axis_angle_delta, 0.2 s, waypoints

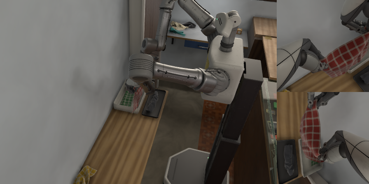R 539 -96 369, -7 -49 -87, 71 59 -39, 0, tips 18 46 135, 28 53 135, 6 53 137, -12 52 132. L 536 83 343, -1 -23 -97, -99 14 -2, 0, tips 17 -43 135, 21 -55 136, 7 -52 135, -11 -51 131. Base. Camera 178 1222 1371, 21 -72 -66, -96 -29 1

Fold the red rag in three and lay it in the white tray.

right position: 0.9 -0.4 -1.0; rotation: 0.52 -0.32 -0.79 8.8; thumb: 0.3 2.7 -1.2; index: -0.7 -1.5 -0.7; middle: 0.0 -1.0 -0.6; ring: 0.0 0.0 0.0
left position: 0.8 0.0 -0.4; rotation: 0.70 0.05 0.71 2.8; gripper: 0.1; thumb: 0.3 -2.9 -1.3; index: 0.0 1.8 -0.8; middle: -0.1 0.8 -0.4; ring: 0.0 -0.1 0.0
base: 0.0 0.0 0.0
